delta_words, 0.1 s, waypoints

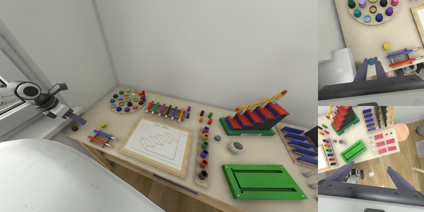R 492 169 -56, 12 98 13, 72 0 -69, 128. L -427 458 370, 14 96 26, 88 0 -48, 26. Base. Head 29 43. Camera 1276, 0 68 73, 100 0 0

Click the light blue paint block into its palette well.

R right 0 ccw 1 L right 23 up 18 away 37 tipaway 0 close 25 B500500500 E499500
